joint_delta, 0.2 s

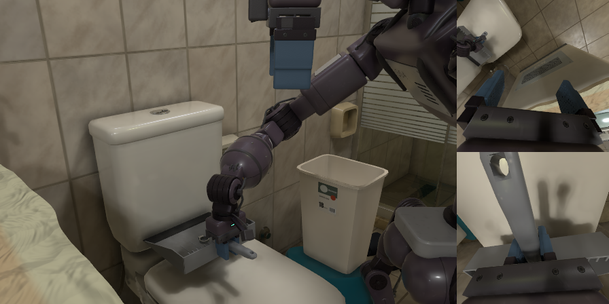R joints 89 23 -67 69 -125 77 -69, 693 54 540, -2 2 -100, 71 70 0, 22. L joints 74 127 -25 118 -59 85 -151, 584 421 1046, 2 0 -100, 0 100 0, 94. Torso joints 63. Camera 624 876 1105, 7 -94 -33, -100 -6 -2

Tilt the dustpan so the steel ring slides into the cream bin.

R495494496518485509523478 L499499500500499500501500
